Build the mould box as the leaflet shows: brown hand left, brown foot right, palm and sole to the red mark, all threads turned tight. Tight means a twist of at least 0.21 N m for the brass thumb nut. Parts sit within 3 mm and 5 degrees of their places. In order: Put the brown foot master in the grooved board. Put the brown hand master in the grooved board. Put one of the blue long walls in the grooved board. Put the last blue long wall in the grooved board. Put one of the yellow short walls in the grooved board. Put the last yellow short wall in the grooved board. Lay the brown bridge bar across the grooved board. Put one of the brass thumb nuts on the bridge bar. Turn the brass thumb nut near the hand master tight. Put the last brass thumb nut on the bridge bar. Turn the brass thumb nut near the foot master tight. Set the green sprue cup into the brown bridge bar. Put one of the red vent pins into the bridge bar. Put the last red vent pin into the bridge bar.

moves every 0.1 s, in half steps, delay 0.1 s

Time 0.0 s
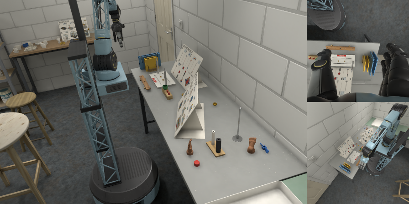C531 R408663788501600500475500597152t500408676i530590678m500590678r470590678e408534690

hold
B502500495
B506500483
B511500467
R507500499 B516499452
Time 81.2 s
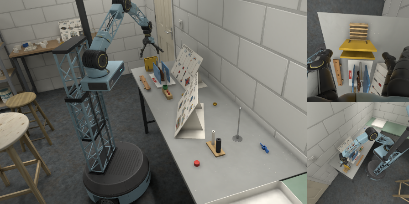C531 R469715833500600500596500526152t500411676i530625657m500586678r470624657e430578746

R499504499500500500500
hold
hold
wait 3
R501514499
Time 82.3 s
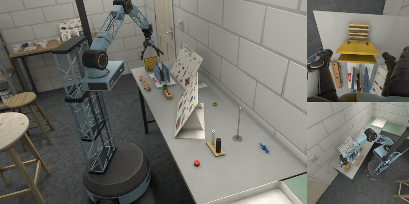C531 R469721832500600500596500526152t500411676i530625657m500586678r470625657e432582748

R500520497m500495500
R500510497t500504500m500495500
Rt500503500m500495500
R500498500m500495500
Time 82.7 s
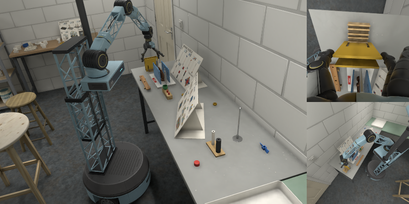C531 R469726832500600500596500526140t500417676i530625657m500580678r470625657e432585750

Rt500503500m500496500
Rt500503500m500496500
Rt500503500m500496500
Rt500503500m500496500
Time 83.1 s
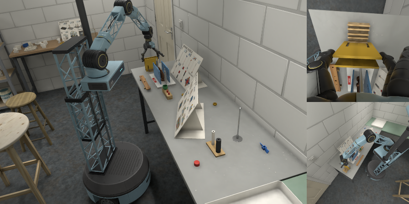C531 R469726832500600500596500526131t500420676i530625657m500575678r470625657e432585750

Rt500503501i500499501m500494501r500499501
Rt500511502i500496503m500482502r500494505
Rt500519503i500492506m500469502r500493506
Rt500521503i500492506m500466501r500492506
Rt500522502i500492506m500465500r500492506
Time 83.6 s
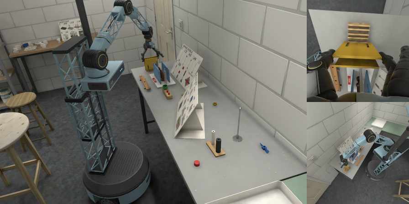C531 R469726832500600500596500526126t500422676i530619662m500572678r470619662e432585750

R499498499i500492506r500492506
R500486500i500492505r500492505
R500474500i500492505r500492505
R500466500i500492505r500492505
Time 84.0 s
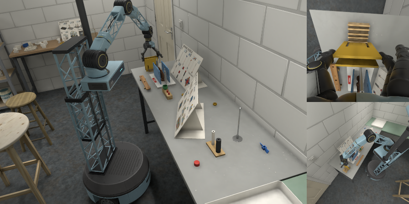C531 R469724833500600500596500526126t500423676i530609668m500572678r470609669e432584749

R499466499i500492505r500492505
R500468500i500492505r500492505
R500464500i500492504r500493503
R499450499
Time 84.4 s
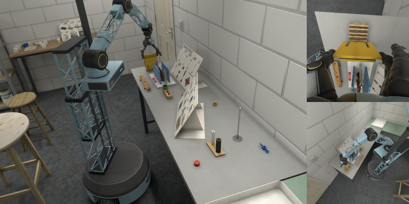C531 R469717833500600500596500526126t500423676i530600674m500572678r470600674e431580747

R499432499
R500408500i500498501r500498501
R501396499
R500406497
